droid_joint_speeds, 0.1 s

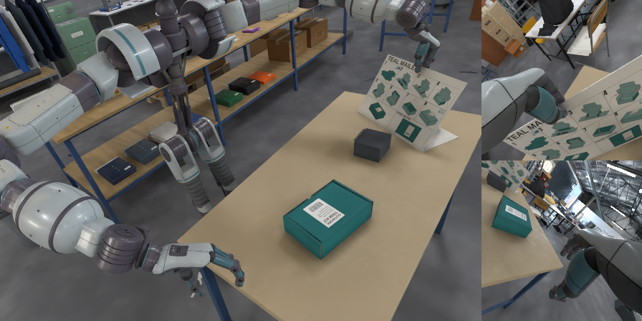R joints 53 83 -64 100 132 -22 -71, 636 -464 991, 36 14 -92, 64 68 35, 86, tips 21 5 154, 30 111 155, 5 111 155. L joints 113 73 -117 74 71 -66 70, 671 755 1059, -8 -15 -99, -46 -87 17, 0, tips 21 -50 153, 29 -68 154, 5 -69 154. Torso joints 556. Base. Camera 1049 -662 1673, -61 52 -60, 73 67 -17

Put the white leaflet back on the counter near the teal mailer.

[0.00, 0.00, 0.00, 0.00, -0.01, 0.00, 0.01, 0.28, 0.000, 0.000, 0.000, 0.000, 0.000, 0.000, 0.000, 0.000, 0.000, -0.01, -0.01, 0.00, -0.01, 0.01, 0.00, 0.00, 1.00, 0.000, 0.000, 0.000, 0.000, 0.000, 0.000, 0.000, 0.000, 0.000, 0.000, 0.000, 0.000, 0.00]
